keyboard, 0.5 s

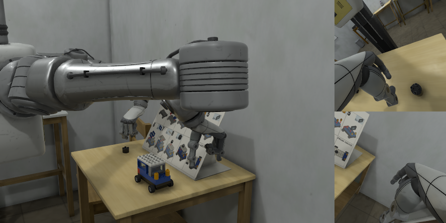R 111 371 875, -4 100 8, 88 0 47, 56, tips 11 2 134, 16 100 136, 7 47 80, -11 43 71. L -173 481 1389, -1 100 0, 55 1 83, 10, tips 17 -32 122, 18 -69 124, 7 -47 80, -11 -43 72. Base. Camera 566, 0 25 97, 100 0 0

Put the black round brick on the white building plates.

R> x1 L> a23 f36 w36 q4 x1
